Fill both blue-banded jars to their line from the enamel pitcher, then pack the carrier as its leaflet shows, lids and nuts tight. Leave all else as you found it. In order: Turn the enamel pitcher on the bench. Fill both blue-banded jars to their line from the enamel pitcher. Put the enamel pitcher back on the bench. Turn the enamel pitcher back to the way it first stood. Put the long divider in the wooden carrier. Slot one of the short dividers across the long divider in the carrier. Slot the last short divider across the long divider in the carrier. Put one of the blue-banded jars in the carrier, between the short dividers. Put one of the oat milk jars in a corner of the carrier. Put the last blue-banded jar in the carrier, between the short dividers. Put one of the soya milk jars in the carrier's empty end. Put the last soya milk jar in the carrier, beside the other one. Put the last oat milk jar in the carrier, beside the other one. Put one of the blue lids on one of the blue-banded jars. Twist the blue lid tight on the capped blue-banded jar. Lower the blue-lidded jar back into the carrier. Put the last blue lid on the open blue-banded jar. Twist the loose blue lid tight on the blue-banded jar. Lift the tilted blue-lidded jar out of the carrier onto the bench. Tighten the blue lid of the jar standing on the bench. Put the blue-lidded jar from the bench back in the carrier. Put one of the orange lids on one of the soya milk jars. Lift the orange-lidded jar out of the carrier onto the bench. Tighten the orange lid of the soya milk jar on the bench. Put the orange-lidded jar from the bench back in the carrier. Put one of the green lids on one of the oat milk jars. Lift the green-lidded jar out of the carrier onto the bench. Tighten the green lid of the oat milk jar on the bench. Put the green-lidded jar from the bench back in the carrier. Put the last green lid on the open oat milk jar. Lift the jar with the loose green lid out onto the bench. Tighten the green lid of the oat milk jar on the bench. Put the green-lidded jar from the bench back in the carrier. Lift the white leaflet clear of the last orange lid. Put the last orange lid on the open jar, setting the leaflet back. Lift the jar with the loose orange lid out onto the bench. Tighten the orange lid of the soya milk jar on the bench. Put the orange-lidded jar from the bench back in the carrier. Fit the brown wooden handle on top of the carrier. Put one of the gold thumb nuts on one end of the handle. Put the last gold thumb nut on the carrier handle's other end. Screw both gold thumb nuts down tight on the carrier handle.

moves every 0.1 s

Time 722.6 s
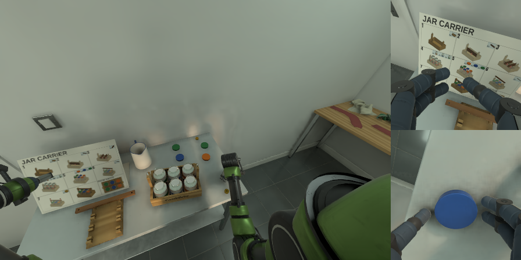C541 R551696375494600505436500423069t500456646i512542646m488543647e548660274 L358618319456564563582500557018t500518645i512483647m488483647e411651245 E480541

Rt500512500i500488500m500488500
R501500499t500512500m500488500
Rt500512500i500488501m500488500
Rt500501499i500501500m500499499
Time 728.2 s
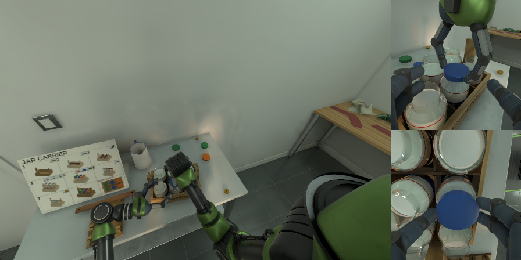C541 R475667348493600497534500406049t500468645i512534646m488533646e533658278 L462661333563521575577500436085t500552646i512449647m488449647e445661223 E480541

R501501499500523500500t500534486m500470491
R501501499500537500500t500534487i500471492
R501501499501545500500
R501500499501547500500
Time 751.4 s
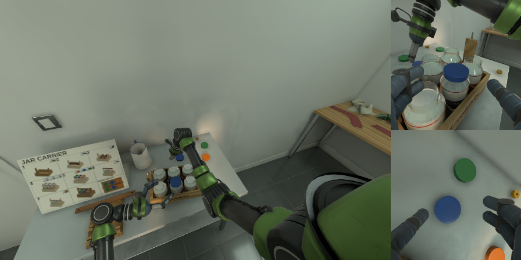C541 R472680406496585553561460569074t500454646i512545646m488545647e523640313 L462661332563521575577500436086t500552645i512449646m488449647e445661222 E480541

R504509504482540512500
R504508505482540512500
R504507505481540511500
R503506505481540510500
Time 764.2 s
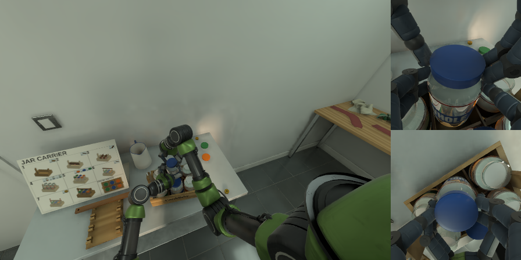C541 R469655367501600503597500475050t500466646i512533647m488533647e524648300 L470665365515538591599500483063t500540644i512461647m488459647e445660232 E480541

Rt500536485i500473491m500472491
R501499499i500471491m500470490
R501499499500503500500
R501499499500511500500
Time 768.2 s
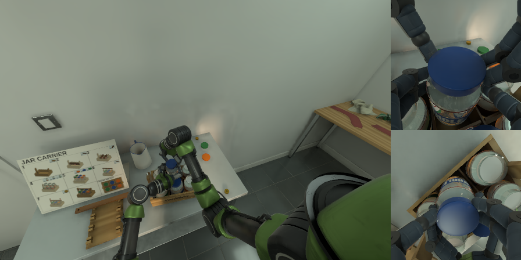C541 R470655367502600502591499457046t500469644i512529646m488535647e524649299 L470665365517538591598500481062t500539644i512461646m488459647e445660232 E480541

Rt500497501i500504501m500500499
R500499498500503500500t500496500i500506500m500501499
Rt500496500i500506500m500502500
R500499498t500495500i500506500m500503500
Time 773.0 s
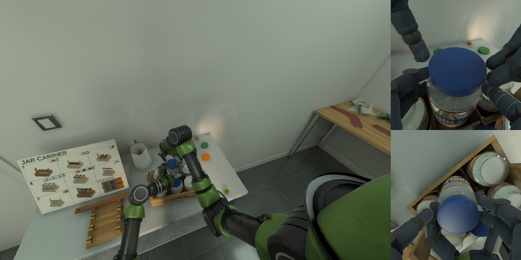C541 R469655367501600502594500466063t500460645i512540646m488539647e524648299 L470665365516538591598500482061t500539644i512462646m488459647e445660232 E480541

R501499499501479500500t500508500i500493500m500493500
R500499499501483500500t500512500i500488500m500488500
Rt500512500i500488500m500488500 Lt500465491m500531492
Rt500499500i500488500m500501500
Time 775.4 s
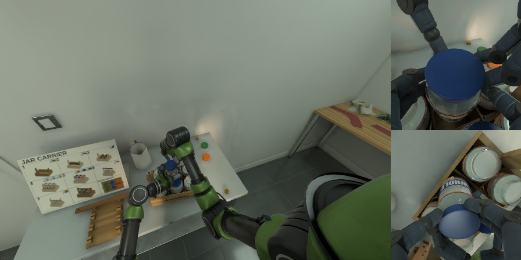C541 R470655368502600502583499445036t500475643i512520644m488537647e523649298 L469665365517537591598499482061t500538644i512462646m488458646e445660232 E480541

Rt500499500i500501500m500501500
R498499497t500498500i500502500m500502500
Rt500497500i500503500m500502500
Rt500492501i500511501m500505500
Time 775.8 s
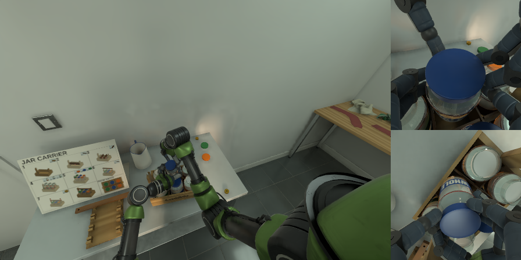C541 R470655368502600502583499444043t500472643i512523645m488540647e523649298 L469665365517537591598499482061t500538645i512462646m488458646e445660232 E480541

Rt500488502i500517501m500507500
Ri500517501m500504499
Ri500514500m500499499
Ri500504501m500495500
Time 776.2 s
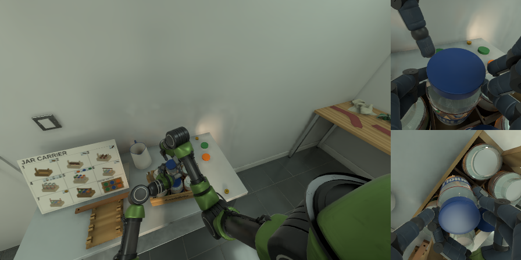C541 R469655367502600502583499444065t500461645i512541646m488545647e523649298 L470665365516538591598500482061t500539645i512462646m488459646e445660232 E480541

R501499498500493501500i500498501m500495500
R501499498500477500500m500496500
R501499498500462500500i500497500
R501499499500453500500
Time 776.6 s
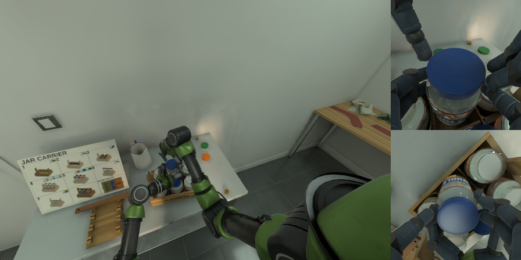C541 R469655367502600502593499463062t500460645i512540647m488540647e524648299 L470665365516538591598500482061t500539645i512462646m488459646e445660232 E480541

R500499499500458501500t500508501i500493500m500493500
R500499499500473501500t500512501i500488500m500488500
Rt500512500i500488500m500488500
Rt500498500i500488500m500501500
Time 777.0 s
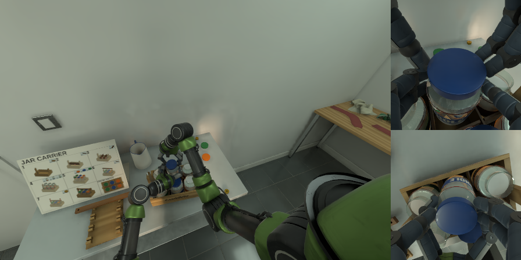C541 R469655367500600503600500500050t500466646i512530647m488534647e524647303 L470665365516538591598500482061t500539645i512463646m488459646e445660232 E480541

Rt500497499i500488500m500501499
Rt500515496i500493498m500490498
Rt500531490i500486495m500479495
Rt500541484i500478491m500472492
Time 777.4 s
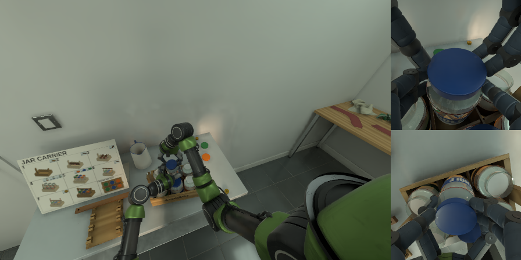C541 R469655367500600503600500500047t500466645i512526647m488533646e524647303 L470665365516538591598500482061t500539645i512463646m488459646e445660232 E480541

Rt500538485i500477491
Ri500477491m500471491
R501499498500503500500t500536486m500470491
R501499498500511500500
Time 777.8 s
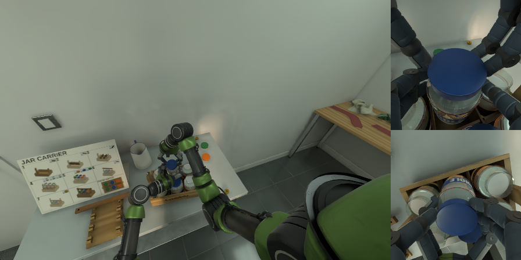C541 R469655367500600503600500499045t500468645i512525646m488534646e524646303 L470665365516538591598500483061t500539645i512463646m488459646e445660232 E480541

R501499498500519500500
R500499498500523500500
R500498498500524500500t500534486i500481493
R500499498500525501500t500532487i500484495m500468490
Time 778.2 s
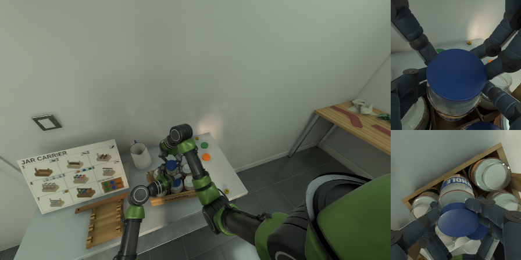C541 R469655367501600502597499476038t500472644i512520644m488535647e524648301 L470665365516537591598500482061t500539645i512463646m488459646e445660232 E480541

R500499498500522501500
Ri500491498m500462487
R499499497500506500500t500526489m500459485
hold
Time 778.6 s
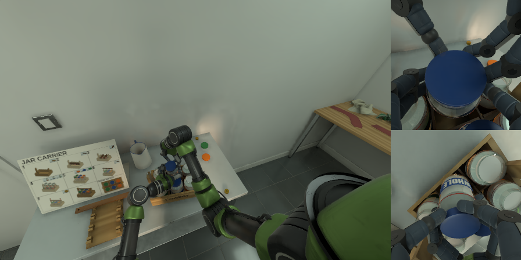C541 R470655368501600502591500459026t500479642i512509642m488535647e524648299 L470665364517537591598500482061t500539645i512463645m488459646e445660232 E480541

hold
Ri500498500m500458484
R499500496500500500500
R499500496500498500500i500500501
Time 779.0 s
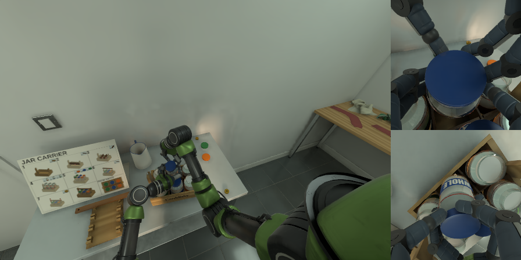C541 R470655368501600503591500459025t500480642i512508641m488535647e524648299 L470665364517537591598500482061t500539645i512463645m488459646e445660232 E480541

R499500497500497500500 Lt500480497i500515498m500518497
Lt500498500i500502500m500502500
Lt500501500i500499500m500499500
Rt500523491i500490495m500460485 Lt500503500i500498500m500498500
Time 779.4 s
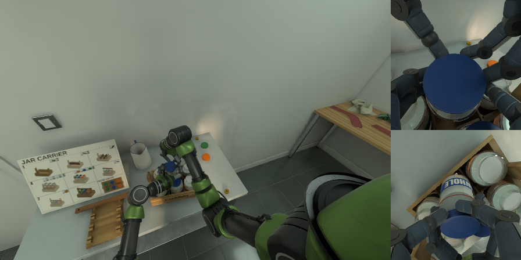C541 R470655367502600503592500461020t500483642i512508642m488532646e524648299 L470664365517537591598500482063t500540645i512463646m488457646e445660232 E480541

Rt500523489m500467490 Lt500504500i500496500m500497500
Rt500508499i500490497m500495502 Lt500510500i500489500m500492500
Rt500484509i500514506m500511507 Li500490501m500495501
Rt500483509m500513507
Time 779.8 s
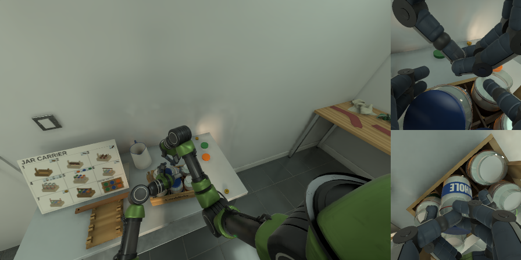C541 R469655367501600503592500461000t500497638i512505642m488506641e524648299 L470664365516538591598500482078t500548645i512454646m488452646e445660233 E480541

Rt500483507
R500496499t500492503m500507503 L500497498t500501501
R500491499 L498494495i500499500
R500486499t500494501i500506501m500506501 L496490492t500501500i500498500m500499499
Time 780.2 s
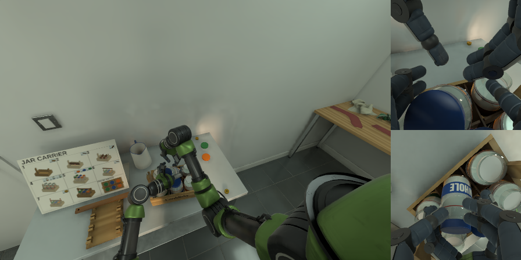C541 R469654367501600503592500461019t500481645i512518646m488518646e523648300 L470664365516538591598500482082t500550646i512452647m488451647e445660232 E480541

R501484499 L495487490
R501486499t500492500i500509500m500508500 L494483488m500499500
Rt500491500i500509500m500509500 L492480485m500499500
Rt500494500m500507500 L490476482502502500500t500501500i500499500m500498500
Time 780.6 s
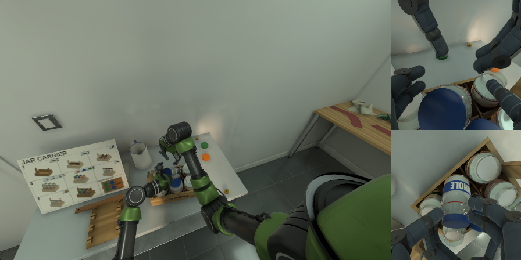C541 R470650367501600503592500461036t500473645i512526647m488526647e522647302 L467659361516538591598500483084t500551645i512450647m488450647e445660230 E480541

Rt500490500i500510500m500510500 L488473478505505501500m500499500
R498501495504500498500t500494500i500506500m500506500 L480469475509507500500i500499500
R493505487510500494500t500488500i500512500m500512500 L468464472510508496500
R488509479516500490500i500509500 L455468472505505488500
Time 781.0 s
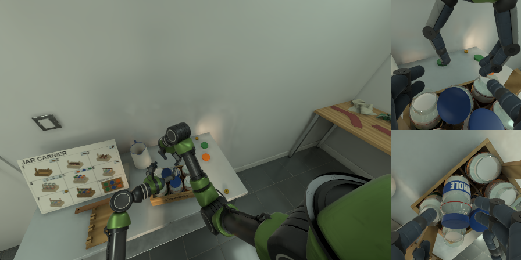C541 R469650366504600507592499461055t500463645i512535647m488535647e522648299 L461649353523530592597501476085t500552645i512450647m488449647e445661225 E480541

R484511473521500488500 L446478474495500479500
R483512470524499486500 L446490470487498472500
R483511469525499485500 L454498459483500467500
R485510471523498485500 L461502446486502469500
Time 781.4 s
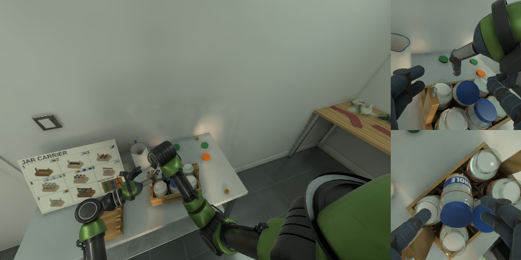C541 R464654358519593532592495461068t500457645i512542647m488542647e521653286 L444643343532531589593471477085t500552645i512449647m488449647e445661224 E480541

R486507473521498486500 L463501437491502474500
R490505479516499489500 L463497434497501479500
L463493435500501481500
L468491443502501483500
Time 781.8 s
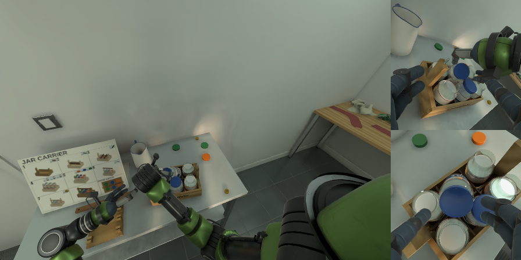C540 R460656351530581550591490461068t500457645i512542647m488542647e522655278 L431643321542527586580445478085t500552645i512449647m488449647e451660217 E480541

L475491456503502487500
R501500500 L484494471502502492500
L492496485501501496500
hold
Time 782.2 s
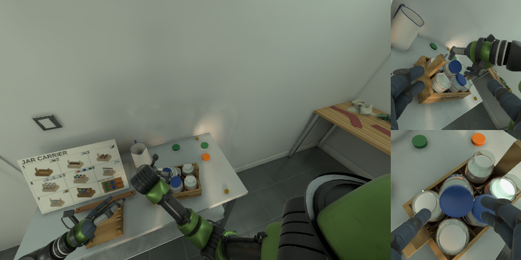C541 R460656351531581550591490460068t500457645i512542647m488542647e522655277 L424640309547519586573436475085t500552645i512449647m488449647e454660217 E480541

hold
hold
R503505503t500501500i500499500m500499500
R505510506
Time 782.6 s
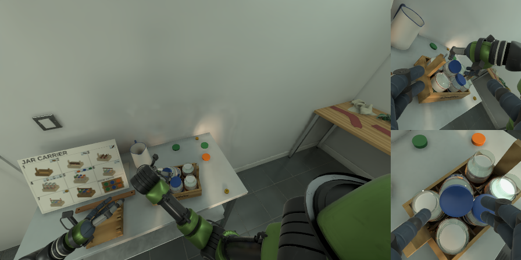C541 R460656351531581550591490461068t500457645i512542647m488542647e522655278 L424640309547519586573436475085t500552645i512449647m488449647e454660217 E480541

R507514509500499500500
R507514509
R507513508
R506511506
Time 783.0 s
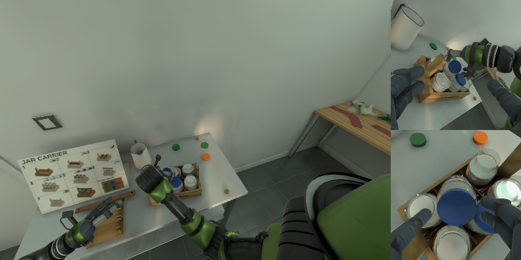C541 R462661354530581551592490461066t500458645i512541647m488541647e524656277 L424640309547519586573436475085t500552645i512449647m488449647e454660217 E480541

R504507504
hold
R501500500
Rt500504500i500496500m500496500
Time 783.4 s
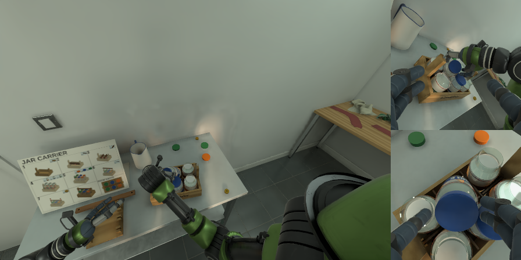C541 R462663355530581551592490461066t500458645i512541647m488541647e525656277 L424640309547519586573436475085t500552645i512449647m488449647e454660217 E480541

Rt500512500i500488500m500488500
Rt500512500i500488500m500488500
Rt500512500i500488500m500488500
Rt500506499i500496499m500495499
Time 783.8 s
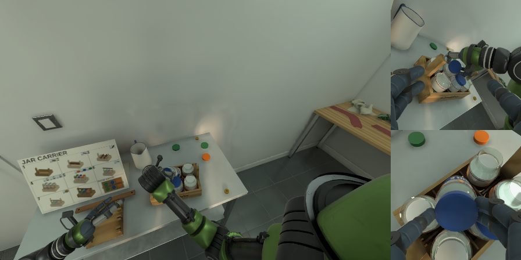C541 R463663355530581551592490461051t500465646i512533647m488534647e525656277 L424640309547519586573436475085t500552645i512449647m488449647e454660217 E480541

Rt500520494i500486496m500485496
Rt500533487i500476492m500475492
Rt500536485i500473491m500472491
Ri500471491m500470491
